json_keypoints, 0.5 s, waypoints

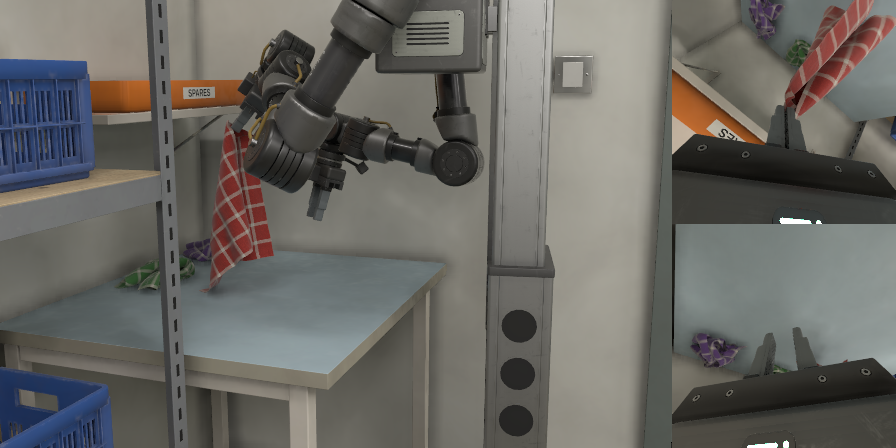R 351 -283 925, 25 9 -96, -62 78 -9, 25. L 464 -80 1148, 66 -35 -67, 1 89 -46, 2. Base. Camera -79 1489 1236, 21 -96 -18, -98 -21 -1
{"right": {"points": [320.2, -294.5, 1040.8, 364.9, -300.8, 927.4, 336.5, -265.5, 923.3]}, "left": {"points": [385.0, -38.4, 1227.9, 463.7, -70.3, 1142.5, 463.6, -89.9, 1152.5]}, "base": [0.0, 0.0, 0.000]}

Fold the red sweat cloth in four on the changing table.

{"left": {"points": [384.9, -38.4, 1228.0, 463.7, -69.9, 1142.3, 463.5, -90.4, 1152.8]}}
